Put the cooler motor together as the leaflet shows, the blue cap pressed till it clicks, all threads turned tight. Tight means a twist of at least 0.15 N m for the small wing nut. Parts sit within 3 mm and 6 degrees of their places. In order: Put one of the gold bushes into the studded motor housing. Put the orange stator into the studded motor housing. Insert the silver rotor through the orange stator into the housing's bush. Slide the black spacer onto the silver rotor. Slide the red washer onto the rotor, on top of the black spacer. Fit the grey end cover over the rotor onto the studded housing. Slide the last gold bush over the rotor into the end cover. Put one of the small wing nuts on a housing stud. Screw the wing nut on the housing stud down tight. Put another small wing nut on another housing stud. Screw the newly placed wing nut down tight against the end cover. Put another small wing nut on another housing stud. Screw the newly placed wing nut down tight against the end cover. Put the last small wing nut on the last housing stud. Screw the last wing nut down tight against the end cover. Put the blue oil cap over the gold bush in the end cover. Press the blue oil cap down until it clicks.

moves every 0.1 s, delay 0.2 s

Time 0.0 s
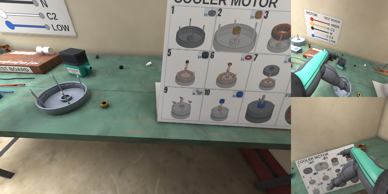C542 R584483285435565540552500585096t515488623i521606624m504606625r487607622l472604602e626523202 L421493299568562538544507410096t515512623i521394624m504394625r487393622l472396602e374541227

hold
R500498499 L500497499
R500493498e500493496 L500492498e500493497
R500487497501500500500e500486492 L500487497501500500500e500486493
R500481496e501479490 L500481496e501481491
R501478497e501475491 L501478497e502477491
R501474499e502472494 L501474499e502472492
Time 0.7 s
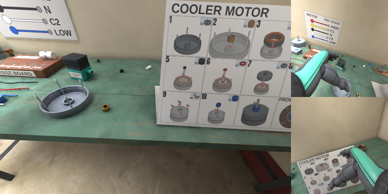C540 R584484287435565540552499585096t515488623i521606624m504606625r487607622l472604602e625525203 L420493300568562539544508411096t515512623i521394624m504394625r487393622l472396602e373542227

R500472500500500500500e502472499 L500472500500500500500e502471495
R499476500e502475497 L499476500e502475495
R500480500e502477494 L500481500e502479494
R500480500e501476493 L500481500e502479493
R500481500e501477493 L500480500e502478493
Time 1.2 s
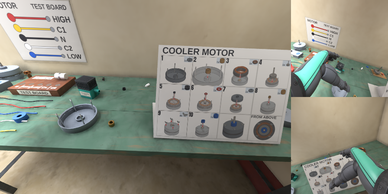C535 R583488295435564540551499586096t515488623i521606624m504606625r487607622l472604602e626528210 L420498308568562539544508411096t515512623i521394624m504394625r487393622l472396602e374546232

R500480500e502478495 L500480500e502479494
R500478500e502476496 L500479500e503478495
R500478501e501475495 L500479500e503477495
R500480501e501476494 L500480500e502478494
R500480500e501478497 L500481501e502478496
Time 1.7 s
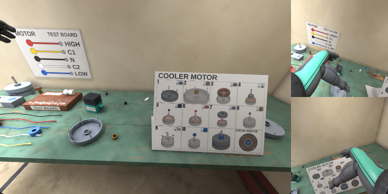C531 R582493303435564540551499586096t515488623i521606624m504606625r487607622l472604602e626532216 L419503316568561539544508411096t515512623i521394624m504394625r487393622l472396602e374551237

R500482500e501480496 L500483501e502481496
R500484501e501481496 L500484501e502482496
R500482501e501481500 L500481500e503481497
R500480501e501479499 L500480500e503479497
R500480501e501478497 L500481500e502479496
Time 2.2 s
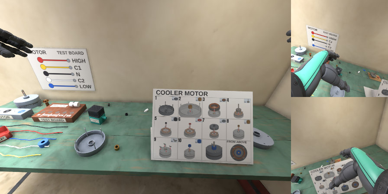C527 R582497310435564540551499586096t515488623i521606624m504606625r487607622l472604602e626533220 L418506323568562539545508411096t515512623i521394624m504394625r487393622l472396602e375553241

R500482501e501480498 L500483501e502481497
R500482501e501482501 L500483501e503481498
R500481501e501480499 L500482501e503480498
R499481501e501478500 L500481501e503479498
R500483501499500500500e501477496 L500483501499500500500e503480497
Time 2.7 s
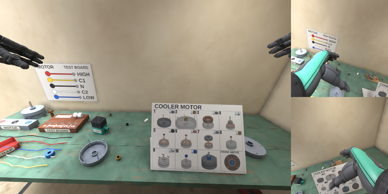C524 R581500317435564540551499586096t515488623i521606624m504606625r487607622l472604602e626536227 L418510329568562540545508411096t515512623i521394624m504394625r487393622l472396602e376556246

R500486501e500475489 L500486501e502482495
R500491501e500482490 L500492501e501489496
R500497501e500492496 L500497501e501497500
Re500500500
L500499502
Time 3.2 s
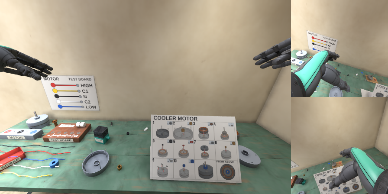C522 R581505323434565539551500586096t515488623i521606624m504606625r487607622l472604602e626536229 L417515335568562539545507411096t515512623i521394624m504394625r487393622l472396602e377558249

R500498500
L500498499
hold
R500501502500500499500
R499507510500500497500
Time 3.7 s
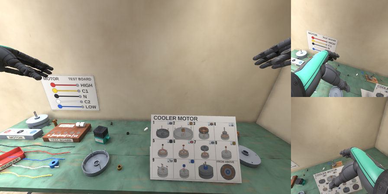C522 R581505323434565539551500586096t515488623i521606624m504606625r487607622l472604602e626536229 L417515335568562539545507411096t515512623i521394624m504394625r487393622l472396602e377558249

R497516523501499495500
R493525535503498492500
R486533545504496487500
R476540551505494483500e494519545 Le500501500
R465544553507492480500e489517547
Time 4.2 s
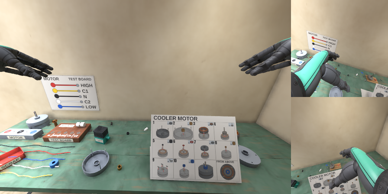C522 R579514335440570539548492587096t515488623i521606624m504606625r487607622l472604602e626538235 L417514335568562539545507411096t515512623i521394624m504394625r487393622l472396602e377558250

R452543550509490477500e485515547
R440543545511488475500e479515550
R432538537513486474500e476512547 L499499499
R428533527514485475500e474510542
R430526517514485477500e473508537
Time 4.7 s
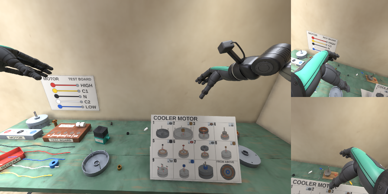C522 R556538361465584541522465591096t515488623i521606624m504606625r487607622l472604602e619547261 L417514335568562539545507411096t515512623i521394624m504394625r487393622l472396602e377558249

R438520508514486480500e476506529
R451514502512488484500e481504521
R466508500508492490500e487502514
R483504499504496495500
R495501500
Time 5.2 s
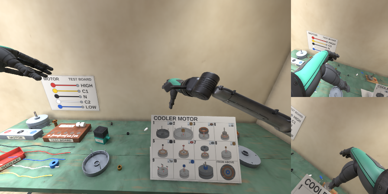C522 R525550368485583554482444581096t515488623i521606624m504606625r487607622l472604602e607551279 L417515335568562539545507411096t515512623i521394624m504394625r487393622l472396602e377558249

hold
hold
R500499499
L500500500
L502502504500500502500
L507507510501500505500
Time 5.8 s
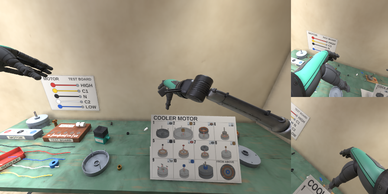C522 R522550368486582555479443579096t515488623i521606624m504606625r487607622l472604602e605552281 L417514335568562539545507411096t515512623i521394624m504394625r487393622l472396602e377558250

L512512516502499509500e502498505
L517517522503500513500e502497506
L521522526504501516500e504496509
L526526528505501519500e505497511
L530527528507503522500e505496511
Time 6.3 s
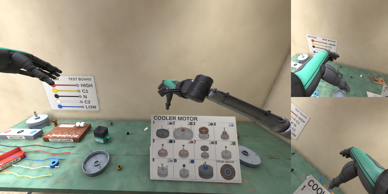C522 R522550368486582555479443579096t515488623i521606624m504606625r487607622l472604602e605552281 L422520342559569541544515411096t515512623i521394624m504394625r487393622l472396602e378557252

L532530526507505524500e506496512
L534530523508506524500e506495512
L534530519509507524500e506495511
L533529514508508523500e505496509
L530525510508508521500e505495509
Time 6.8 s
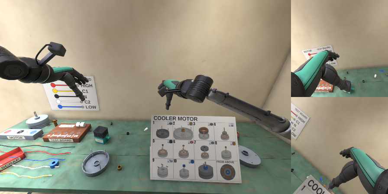C522 R522550368486582555479443579096t515488623i521606624m504606625r487607622l472604602e605552281 L437536356531582547526540412096t515512623i521394624m504394625r487393622l472396602e381555259

L525522507507508518500e504496507
L519518504505507514500e503497505
L513511502503504509500e502497503
L507506500502502504500
hold
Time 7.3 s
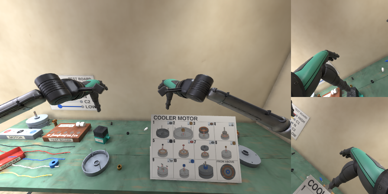C522 R522550368486582555479443579096t515488623i521606624m504606625r487607622l472604602e605551281 L450548362507583556496556417096t515512623i521394624m504394625r487393622l472396602e384552263

hold
hold
hold
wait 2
Li501500500m501500500r500516501l500505502
Li502500500r500544493l502529507
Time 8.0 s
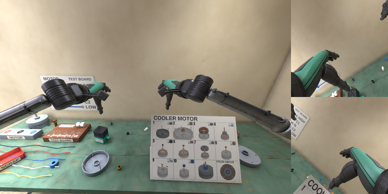C522 R522550368486582555479443579096t515488623i521606624m504606625r487607622l472604602e605552281 L452550362506582557493558419096t515512623i521394624m504394625r487393622l472396602e384553263

Li502500500m502500500r502561465l506557491
Lr503546448l507557463
Lr502518458l504532453
Lr501503482l501506468
Ll500499489
